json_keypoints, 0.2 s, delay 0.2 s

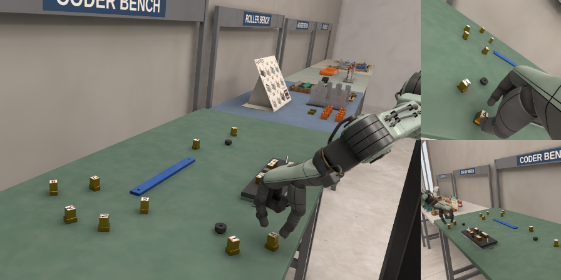R 743 -35 919, 1 -6 -100, 20 -98 6, 15, tips 20 32 149, 21 80 150, 8 52 90, -13 48 79. Base. Camera 1328 419 1323, -62 -72 -31, -78 62 9
{"arm": {"points": [741.1, -28.1, 1039.1, 739.2, -18.3, 918.2, 746.1, -52.0, 920.3], "thumb": [19.7, 32.4, 149.1], "index": [20.6, 79.7, 150.2], "middle": [7.8, 52.3, 89.7], "ring": [-13.3, 48.1, 79.3]}, "base": [0.0, 0.0, 0.000]}

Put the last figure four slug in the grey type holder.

{"arm": {"points": [739.7, -28.5, 1037.1, 738.3, -19.2, 916.4, 744.9, -51.3, 918.3], "thumb": [19.6, 35.0, 149.1], "index": [20.6, 77.6, 150.2], "middle": [7.5, 51.7, 89.2], "ring": [-13.3, 48.1, 79.4]}, "base": [0.1, 0.0, 0.000]}
